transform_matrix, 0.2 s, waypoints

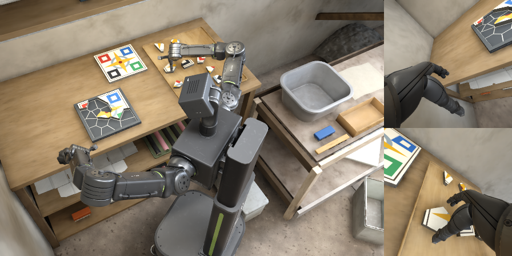R 502 -505 44, 0 1 -100, 57 -82 -1, 78, tips 13 -6 105, 20 85 106, 6 85 105, -8 34 56, -18 33 50. L 519 269 110, 0 -1 -100, -98 18 0, 79, tips 13 7 104, 20 -85 106, 5 -85 105, -8 -34 55, -18 -33 50. Base. Camera -242 790 1492, 25 -54 -80, -87 -48 6
right matrix: 0.825 0.565 0.001 0.502 0.565 -0.825 0.008 -0.505 0.006 -0.006 -1.000 0.044; gripper: 0.078; thumb: 0.013 -0.006 0.105; index: 0.020 0.085 0.106; middle: 0.006 0.085 0.105; ring: -0.008 0.034 0.056; little: -0.018 0.033 0.050
left matrix: -0.178 -0.984 -0.001 0.519 -0.984 0.178 -0.007 0.269 0.007 -0.001 -1.000 0.110; gripper: 0.079; thumb: 0.013 0.007 0.104; index: 0.020 -0.085 0.106; middle: 0.005 -0.085 0.105; ring: -0.008 -0.034 0.055; little: -0.018 -0.033 0.050
base: 0.000 0.000 0.000

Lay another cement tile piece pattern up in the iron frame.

right matrix: 0.825 0.566 0.001 0.503 0.566 -0.825 0.008 -0.503 0.005 -0.006 -1.000 0.044; ring: -0.008 0.034 0.055
left matrix: -0.178 -0.984 -0.001 0.519 -0.984 0.178 -0.007 0.269 0.007 -0.001 -1.000 0.111; index: 0.020 -0.084 0.106; ring: -0.008 -0.034 0.056; little: -0.018 -0.033 0.049
